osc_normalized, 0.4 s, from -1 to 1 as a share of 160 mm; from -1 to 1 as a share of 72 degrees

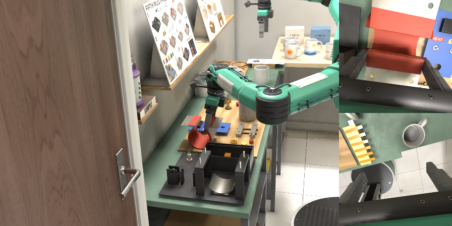R 517 -398 306, 0 0 -100, 0 -100 0, 110. L 586 320 113, 20 2 -98, 9 -100 0, 100. Base. Camera 69 1851 849, 38 -84 -39, -92 -38 -7

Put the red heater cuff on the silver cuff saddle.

[0.000, 0.000, 0.000, 0.000, 0.000, 0.000, -1.00, 0.002, -0.001, 0.217, 0.000, 0.000, 0.000, -0.63, 0.000, 0.000, 0.000]
